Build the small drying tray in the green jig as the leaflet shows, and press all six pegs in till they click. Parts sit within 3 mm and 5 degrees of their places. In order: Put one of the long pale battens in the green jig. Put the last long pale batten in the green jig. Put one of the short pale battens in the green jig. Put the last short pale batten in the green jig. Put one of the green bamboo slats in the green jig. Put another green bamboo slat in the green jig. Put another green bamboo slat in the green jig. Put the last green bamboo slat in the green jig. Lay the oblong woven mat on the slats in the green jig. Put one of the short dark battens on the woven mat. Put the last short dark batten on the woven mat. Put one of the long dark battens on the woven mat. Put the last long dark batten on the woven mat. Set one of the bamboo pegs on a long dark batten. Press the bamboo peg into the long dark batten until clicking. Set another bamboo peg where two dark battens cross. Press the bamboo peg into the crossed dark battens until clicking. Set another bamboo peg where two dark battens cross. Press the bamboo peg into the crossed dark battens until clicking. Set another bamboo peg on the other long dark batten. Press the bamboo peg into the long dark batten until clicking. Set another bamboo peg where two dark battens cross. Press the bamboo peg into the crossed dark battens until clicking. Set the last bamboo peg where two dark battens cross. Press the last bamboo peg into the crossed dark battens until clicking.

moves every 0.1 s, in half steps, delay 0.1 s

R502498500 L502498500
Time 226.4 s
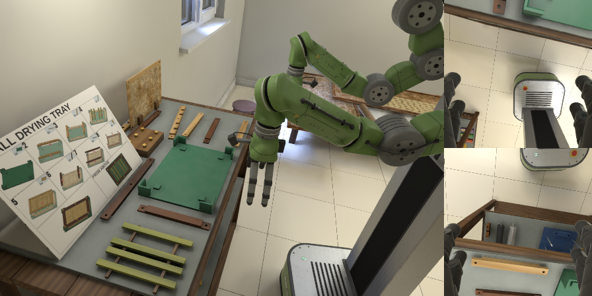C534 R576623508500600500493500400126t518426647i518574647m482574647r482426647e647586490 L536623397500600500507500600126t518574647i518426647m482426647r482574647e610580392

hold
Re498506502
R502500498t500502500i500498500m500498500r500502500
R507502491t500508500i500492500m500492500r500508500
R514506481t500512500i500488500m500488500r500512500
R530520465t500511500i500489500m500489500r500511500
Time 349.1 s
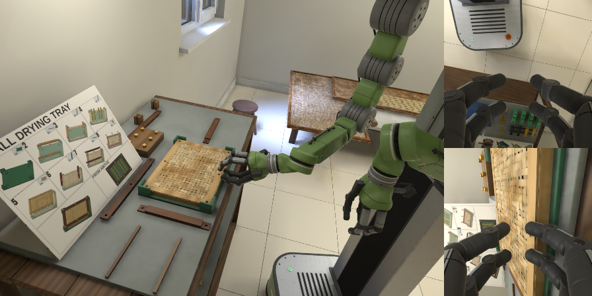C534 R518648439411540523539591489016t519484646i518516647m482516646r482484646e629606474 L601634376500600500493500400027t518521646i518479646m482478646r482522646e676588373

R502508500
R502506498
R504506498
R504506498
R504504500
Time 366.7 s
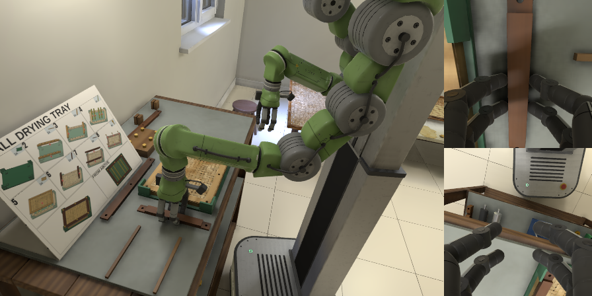C534 R554633493500600500507500400035t519474647i518525647m482526647r482475646e629588500 L481658395500600500474500403022t518519646i518481646m482481646r482519647e558600396

Lt500470484i500541475m500541475r500459475
L502494500t500468481i500544471m500544471r500456471
L502482500t500468482i500543472m500543472
L500462502r500457472
L497448508
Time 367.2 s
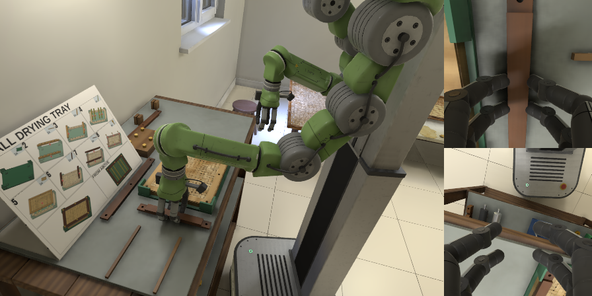C534 R554633493500600500507500400035t519474647i518525647m482526647r482475647e629588500 L481655395500600500474500403017t519516645i518483645m482484645r482517645e558600396

L483440524
L473442546
L469456565
L478476574
L506496561
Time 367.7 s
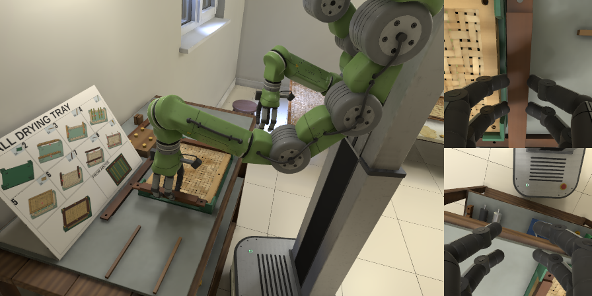C534 R554633493500600500507500400035t519474647i518525647m482526647r482475647e629588500 L475643407500600500474500403017t519516645i518483645m482484645r482517645e550596400

L530510539
L536520520
L525522507
L512516499
hold
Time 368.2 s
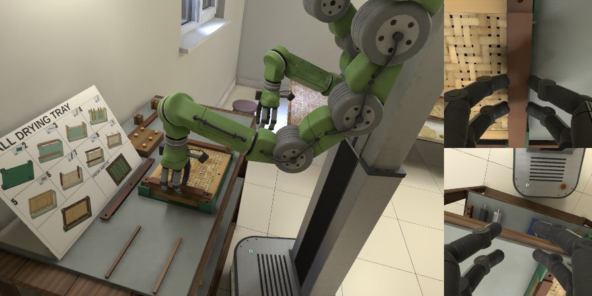C534 R555633493500600500507500400035t519474647i518525647m482526647r482475646e629588500 L481647413500600500474500403017t519516645i518483645m482484645r482517645e556598401

hold
hold
hold
hold
hold
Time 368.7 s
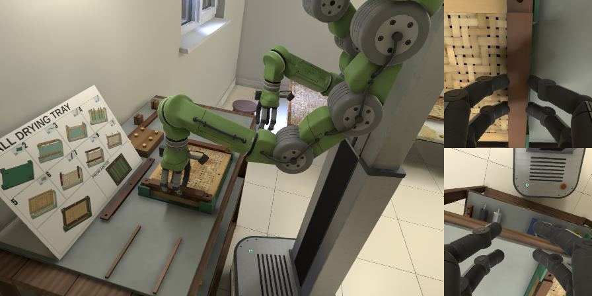C534 R554633493500600500507500400035t519474647i518525647m482526647r482475647e629588500 L481647413500600500474500403017t519516645i518483645m482484645r482517645e556598401

L502498500
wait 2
L502500500
L502502500
L502508500
L500514500
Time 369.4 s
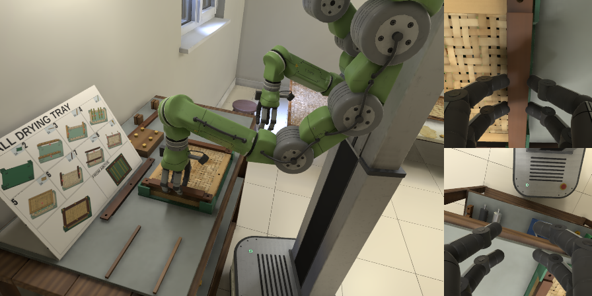C534 R554633493500600500507500400035t519474647i518525647m482526647r482475647e629588500 L481648413500600500474500403017t519516645i518483645m482484645r482517645e556598401

L500516500
L502516500t500471485i500541475m500540475r500460476
L502510498500500502500t500475487i500537479m500536479r500465480
L502506500t500477489i500533482m500533482r500468483
Lt500479490i500531484m500531484r500470485
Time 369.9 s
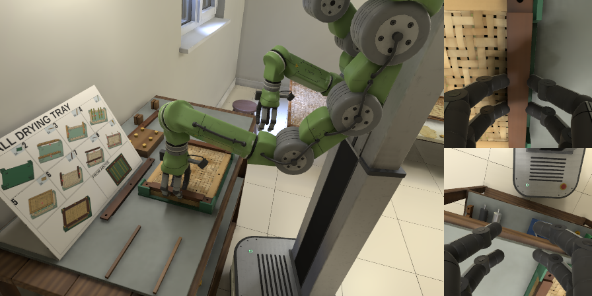C534 R554633493500600500507500400035t519474647i518525647m482526647r482475647e629588500 L481651413500600500474500403017t519517645i518483645m482483645r482517645e557599401

Lt500480492i500529486m500529486r500472487
Lt500481492i500528487m500528487r500473488
Li500527487m500527487r500474488
Lt500486495i500520492m500520492r500480492
L502498498t500495499i500507498m500507498r500493498
Lt500501500i500499500m500499500r500501500
hold
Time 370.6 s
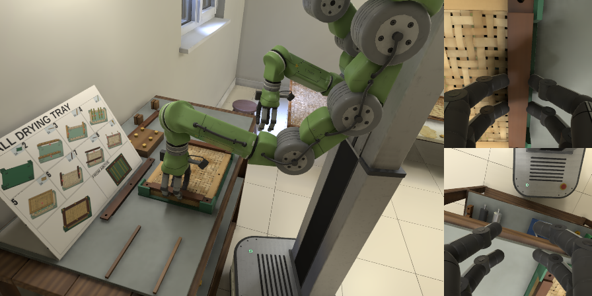C534 R554633493500600500507500400035t519474647i518525647m482526647r482475647e629588500 L481651413499600500474500403020t519518646i518482646m482482646r482518646e557599401

L500498500t500502500i500499500m500499500r500501500
L502494500t500502500i500499500m500499500r500502500
L502490500t500505500i500495500m500495500r500505500
L502482500t500505500i500494500m500494500r500506500
L500472498r500504500
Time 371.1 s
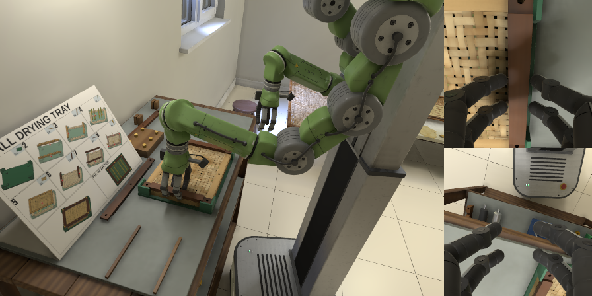C534 R554633493500600500507500400035t519474647i518525647m482526647r482475646e629588500 L481649413499600500474500403030t519523646i518478646m482478646r482523646e556599401

L498458496
L495450491
L481458470
L465472450t500499500i500502500m500501500r500499500
L449480451502500502500t500496499i500506499m500506499r500494499
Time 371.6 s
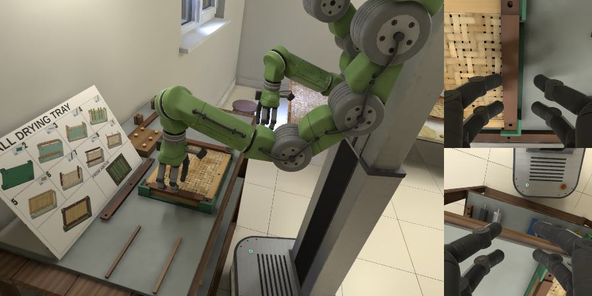C534 R554633493500600500507500400035t519474647i518525647m482526647r482475646e629588500 L477639407499600500474500403034t519525646i518475646m482475646r482525646e552595400

L441486464501500506500t500499500i500501500m500501500r500499500
L441494482501500506500t500495499i500507498m500507498r500492498
L444504498501500506500t500501501i500498501m500498501r500502501
L441514506501500506500m500498501
L437522506501498506500r500504501
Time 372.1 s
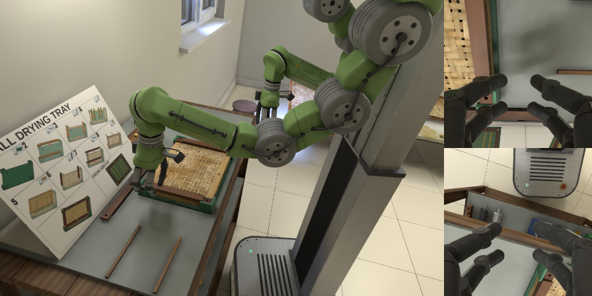C534 R554633493500600500507500400035t519474647i518525647m482526647r482475647e629588500 L461640403495600502474500403028t519523646i518478646m482478646r482522646e540591399

L438528502501498506500
L440530500499500506500
L446528501499500506500
L450526501
L454528499
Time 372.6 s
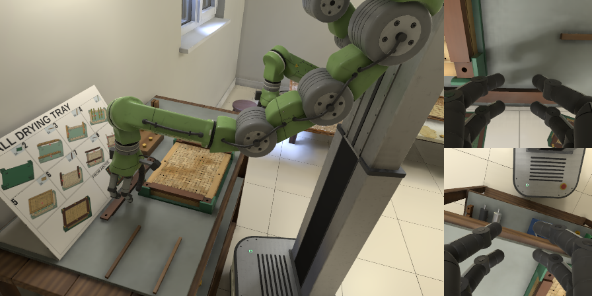C534 R554633493500600500507500400035t519474647i518525647m482526647r482475647e629588500 L445647403492600502475500403031t519523647i518477647m482477647r482524647e528584399

L456526498
L468518499
L482510500502500502500
hold
hold
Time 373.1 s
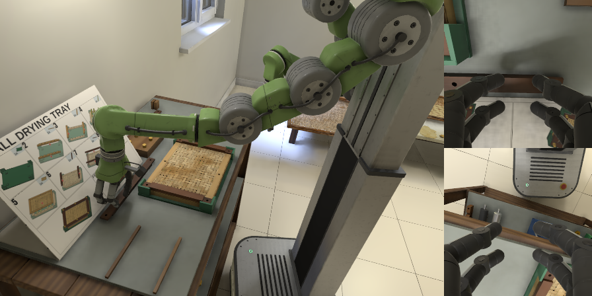C534 R554633493500600500507500400035t519474647i518525647m482526647r482475647e629588500 L438651403492600503475500403031t519523647i518477647m482477647r482524647e520578399

hold
hold
L500508500
L500518498500500502500
L502522498
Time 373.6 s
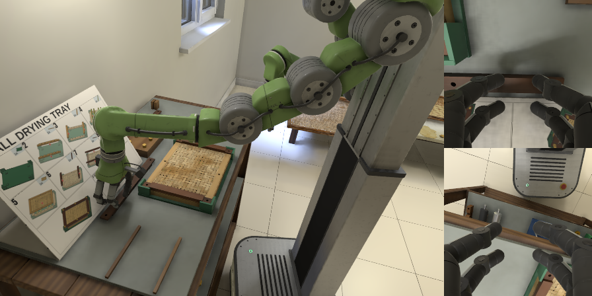C534 R554633493500600500507500400035t519474647i518525647m482526647r482475647e629588500 L438653403491600502475500403031t519523647i518477647m482477647r482524647e520578399

L504520498
L510510497
L521504494
L527500495
L527500495
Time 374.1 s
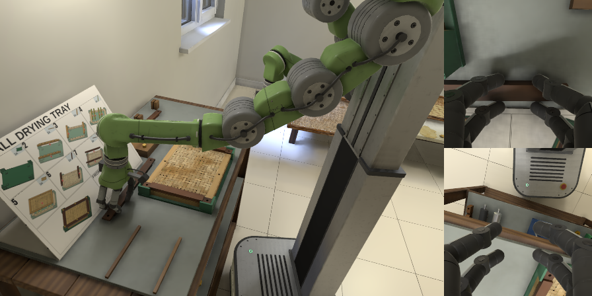C534 R554633493500600500507500400035t519474647i518525647m482526647r482475647e629588500 L441656402490600502475500403031t519523647i518477647m482477646r482524647e523581398

L517494496
L508488497t500501500i500499500m500498500r500501500
L502482502498502500500
L502480504498508500500m500499500
L504482504498524498500
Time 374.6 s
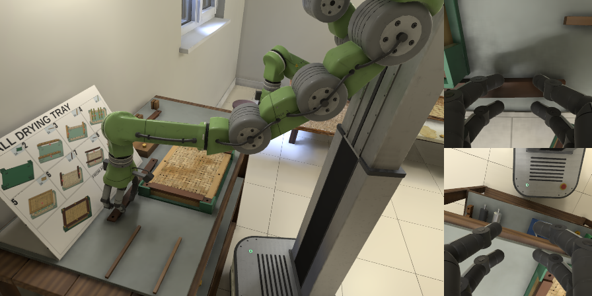C534 R554633493500600500507500400035t519474647i518525647m482526647r482475647e629588500 L443653402491600502473499404032t519524647i518476647m482475647r482524647e526583398

L504490504496540498500
L503494506494552497500
L503496506494558497500
L501496506496560498500
L501498506496562498500
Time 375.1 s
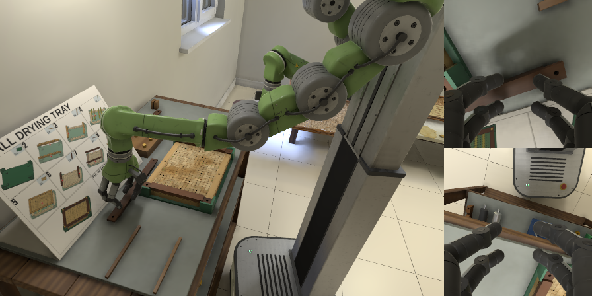C534 R554633493500600500507500400035t519474647i518525647m482526647r482475647e629588500 L443652403494600502433497426033t519524647i518476647m482475647r482524647e524582399

L503498506496564500500
L504498504496562500500
L504498504496562498500
L501496506496562498500
L503496506496562498500
